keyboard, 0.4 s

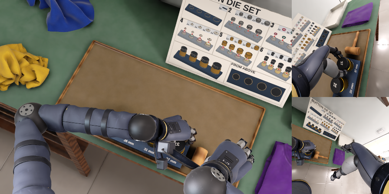R 155 925 244, 0 100 0, 65 0 76, 96, tips 15 -12 123, 21 106 124, 4 106 125, -13 107 122, -28 104 102. L 90 1237 397, 0 100 0, -94 0 -33, 49, tips 15 -14 124, 24 -77 125, 6 -77 125, -10 -42 56, -22 -41 52. Camera 1321, 0 91 41, 100 0 0

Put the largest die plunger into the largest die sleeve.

L> a1 r41 s1 z41 thumb 0 21 0 index 0 -22 0 middle 0 -24 0 ring 0 2 6 little 1 2 3
